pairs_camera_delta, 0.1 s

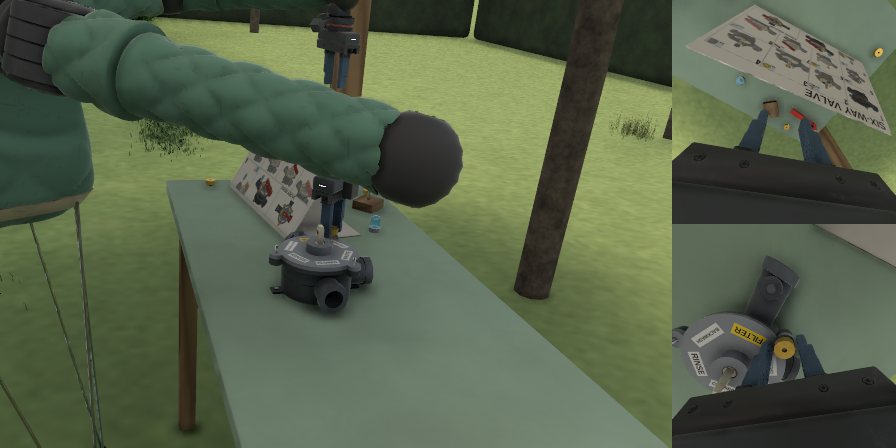R -9 9 1355, -9 93 36, 48 -28 83, 35. L -3 -351 1614, -9 93 36, -61 -34 72, 43. Base. Camera 596, 9 -93 -36

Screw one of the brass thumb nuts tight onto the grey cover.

R: position x=+0 y=+0 z=-1 rotation rx=+2.6 ry=-26.6 rz=-10.1 | L: position x=+0 y=+0 z=+0 rotation rx=-0.1 ry=+0.0 rz=+0.0
